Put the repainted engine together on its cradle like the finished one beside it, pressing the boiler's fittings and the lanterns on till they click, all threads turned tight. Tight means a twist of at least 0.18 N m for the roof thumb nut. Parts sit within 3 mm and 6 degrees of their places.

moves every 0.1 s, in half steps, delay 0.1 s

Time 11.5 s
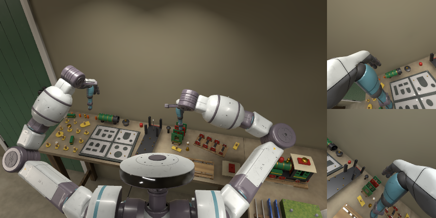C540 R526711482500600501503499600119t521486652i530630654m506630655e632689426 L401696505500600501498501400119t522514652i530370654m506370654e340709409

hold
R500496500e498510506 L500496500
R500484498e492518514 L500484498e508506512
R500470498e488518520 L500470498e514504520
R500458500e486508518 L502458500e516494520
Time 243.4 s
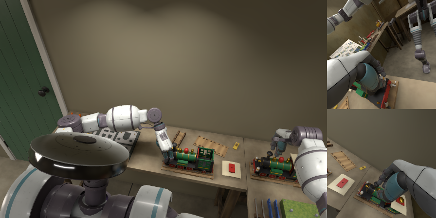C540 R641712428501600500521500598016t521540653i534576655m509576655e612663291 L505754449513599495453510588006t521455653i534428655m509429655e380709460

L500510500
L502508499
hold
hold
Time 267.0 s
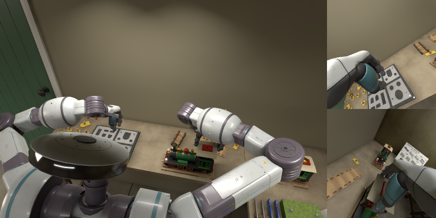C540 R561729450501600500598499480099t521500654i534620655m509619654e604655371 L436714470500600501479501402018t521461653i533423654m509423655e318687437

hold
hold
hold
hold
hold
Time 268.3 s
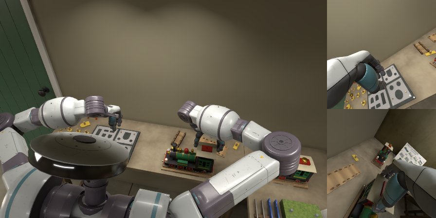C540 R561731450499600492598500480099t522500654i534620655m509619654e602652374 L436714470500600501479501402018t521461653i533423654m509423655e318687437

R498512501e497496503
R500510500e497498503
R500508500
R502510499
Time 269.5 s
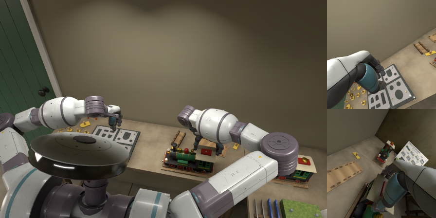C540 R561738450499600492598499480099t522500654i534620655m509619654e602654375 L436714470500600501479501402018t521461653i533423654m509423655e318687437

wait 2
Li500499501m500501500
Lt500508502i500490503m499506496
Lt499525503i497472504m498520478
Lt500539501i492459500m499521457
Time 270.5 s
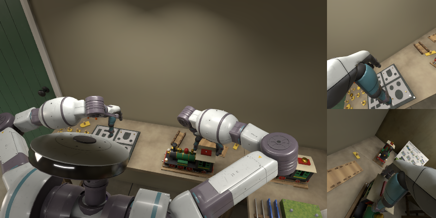C540 R561738450499600492598499480099t522500654i534620655m509619654e602654375 L436714470500600501479501402082t521511653i525372654m508446597e318687437

Li498498499
Lt500501500
hold
hold
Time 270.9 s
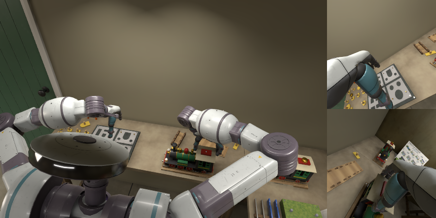C540 R561738450499600492598499480099t522500654i534620655m509619654e602654375 L436714470500600501479501402084t521514652i522373654m509446593e318687437

Rt500509501i500496501m500495500
Rt500501500i500499500m500499500
Rt500499500i500501500m500501500
hold
R500488500t499504500i500499500m500496500 L491502505500498500500t500495501i499504501
R500468500500498500500t500513501i499494501m500491500 L477504513500496500500t500491501i499507501
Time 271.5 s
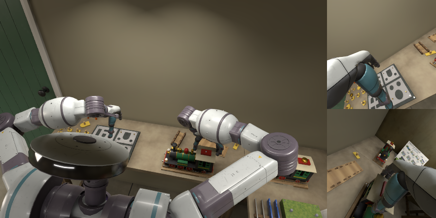C540 R561738450499600492598500480102t522498654i534621655m509621654e602654375 L436714470500600501479501402084t521514652i522373654m509446593e318687437

R504442499500490500500t500521501i499490501m500488500e506474476 L458508524500490500500t500489501i500509500
R509418496501478502500e510468460 L439516536500484500500t500488501i500508500
R521408492503470501500t500521501i500491501m500489500e520472439 L423522546502478499500i500506499
R537414486503464503500e526484422 L414528550503474501500i500507499
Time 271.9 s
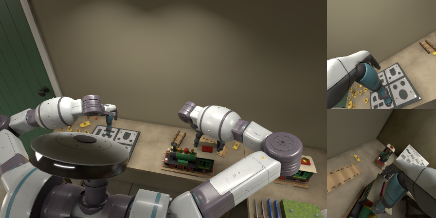C540 R562726450499600492600500490099t522500654i533619655m509618655e604649368 L426716476500600500487500401063t521499656i522386655m509446593e310688430

R556428483503460503500e531496407 L409530554501470502500t500498498i500508499
R571442480501458504500 L408530556501466502500t500495499i500510495
R585458476503452503500 L409532558501464502500t500492500i501510490
R595472475503446503500 L408534556501462502500t500492498i502510485
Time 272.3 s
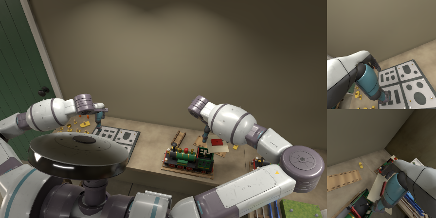C540 R574712447499600494598502519098t522500654i534619655m509618655e612652346 L407723487500600501509501400052t522494653i522398652m509446593e302689421

R606484469505442502500e536590356 L408532556503462503500t501490492i503509485e480500475
R615494465505438502500e525606352 L406530557503460503500t502489484i502509491e481498477
R623498464505434502500 L408530556503460501500t502490482i501503496
R627500463505434502500 L408532556501460502500t501492488i500503500
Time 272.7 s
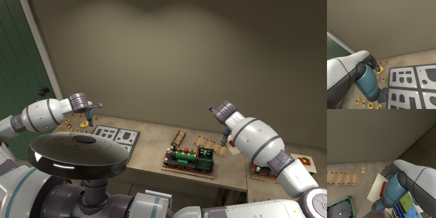C540 R596709440500600496582503558098t522500654i534619655m509619655e617670317 L388729499499600501536501407032t524480642i525410635m509446593e298690416

R625500464505434502500 L407534559501460504500i500503500
R624502466505438502500 L407534559503458503500t500497499
R622506467505442502500 L407532559503458503500e501502502
R618512468505450502500 L409532558503460501500t500498500
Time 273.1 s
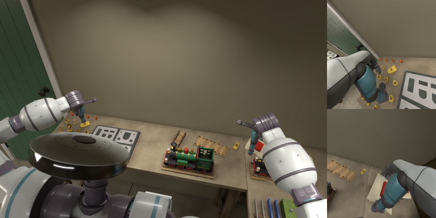C540 R621709433500600498548502588098t522500654i534619655m509619655e615682298 L369736510498600501561502421024t524474634i525413635m509446593e298691415

R601516473504460500500 L410534557503462501500
R571520480504472499500 L412540557503464501500t500498499i500502499m500500499
R538520488502484499500e496512491 L413552554501466504500t500498500i500499500m499500500
R514510497e499510498 L419562552503466503500t500498500i500499500e517518517
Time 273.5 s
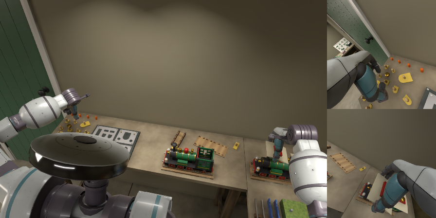C540 R639713428500600500523500597098t522500654i534619655m509619655e614684294 L350743522498600501580503439021t524472633i525414635m509446593e299694417

L431572543503470501500e517520517
L447578535503474501500e520522518
L467580521501480502500
L485560512503486503500
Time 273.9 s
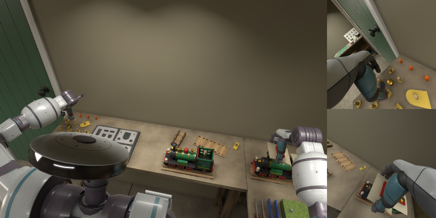C540 R640713428500600500522500598098t522500654i534619655m509619655e614685294 L336758530497600501590503457021t524470634i525413635m508446593e303698420

L498542505503492501500
L501522502503496501500
L500510500
hold
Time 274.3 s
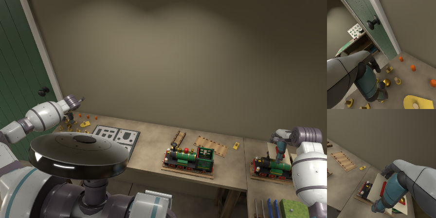C540 R640713428500600500522500598098t522500654i534619655m509619655e614685294 L335765531496600502592505462021t524470634i525413635m508446593e304701421

hold
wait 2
Rt502521501
hold
hold
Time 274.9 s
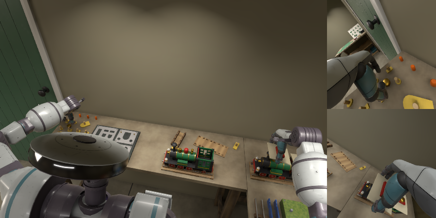C540 R640713428500600500522500597098t523500654i534619655m509619655e614685294 L335766531496600502592505462021t524470634i525413635m508446593e304701421

R482488504499508498500
R461476510497516499500
R425472522496530500500
R397480532494544500500
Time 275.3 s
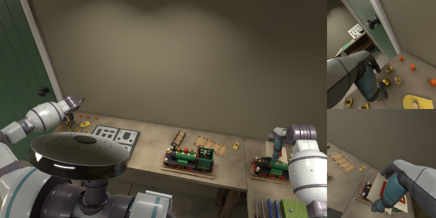C540 R633710430500600499533501594098t523500654i534619655m509618655e614684296 L336765531496600502592505462021t524470634i525413635m508446593e304701421

R379490537491554499500
R374494539490562497500t499521501
R372498540490568495500
R372498542490572495500e505426637
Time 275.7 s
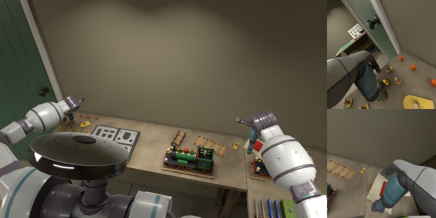C540 R608708437499600494569505572098t522500654i534619655m509619655e617674311 L335766531496600502592505462021t524470634i525413635m508446593e304701421

R376500540487572494500e495412656
R382500538486568492500
R387504534488562492500
R396512531489556493500e462440649
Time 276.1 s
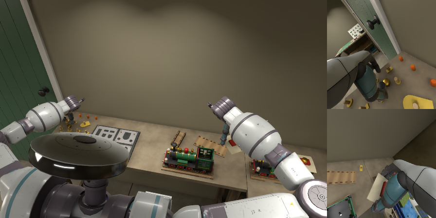C540 R583709444499599488595505531098t522500654i534619655m509619655e614659342 L335766531496600502592505462021t524470634i525413635m508446593e304701421

R405522527489550493500e453434635
R416530525489546493500e446432623
R427548523491542493500e447446608
R441562518492538495500e447464597
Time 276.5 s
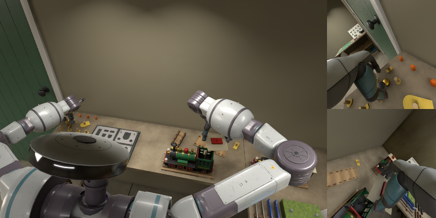C540 R566715450498598483600502498098t522500654i534619655m509619655e604647367 L335766531496600502592505462021t524470634i525413635m508446593e304701421

R462568512494530496500e458476571
R482558504497520497500e474490544
R496538501497510499500e489498521
R499520498498506501500
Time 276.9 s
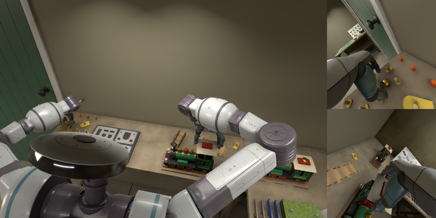C540 R560727451498598480598499482098t522500654i534619655m509619655e598644378 L335766531496600502592505462021t524470634i525413635m508446593e304701421

R500504500
R500502500
hold
hold
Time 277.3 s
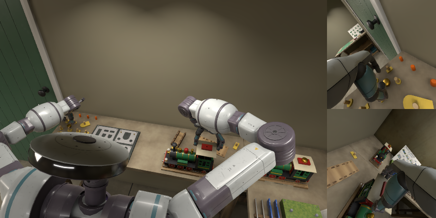C540 R560728451497598480598499480098t522500654i534619655m509619655e598645379 L335766531496600502592505462021t524470634i525413635m508446593e304701421

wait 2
R500502500501500504500
R502506499502500506500
R501510497502500506500
R501510497
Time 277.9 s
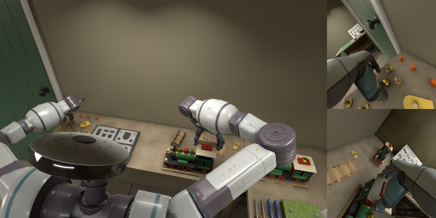C540 R560729451495598481598502480098t522500654i534619655m509619655e599646377 L335766531496600502592505462021t524470634i525413635m508446593e304701421

R500510500
R500510500
R500510500
R500510500
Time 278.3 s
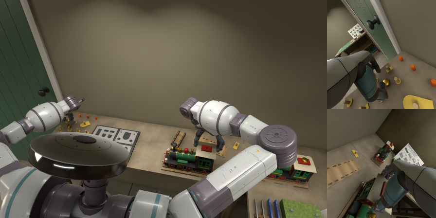C540 R560731451494598481598502481098t522500654i534619655m509619655e599647377 L335766531496600502592505462021t524470634i525413635m508446593e304701421

R500510500
R500510500
R500510500
R500510500
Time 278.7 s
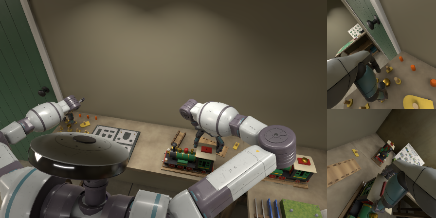C540 R561734451494598481598502481098t522500654i534619655m509619655e599648378 L335766531496600502592505462021t524470634i525413635m508446593e304701421

R500510500
R500510500
R500510500
R500510500
